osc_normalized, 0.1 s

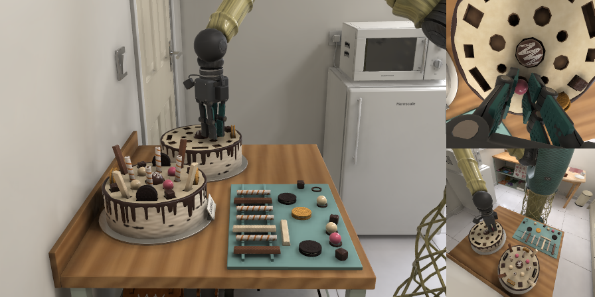R 698 -362 116, 0 0 -100, -87 -49 0, 18. Base. Camera 1002 798 512, -26 -90 -35, -96 28 -2

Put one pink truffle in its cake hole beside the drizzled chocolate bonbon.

[0.000, 0.002, -0.016, 0.000, 0.000, 0.000, 0.71, 0.000, 0.000, 0.000]
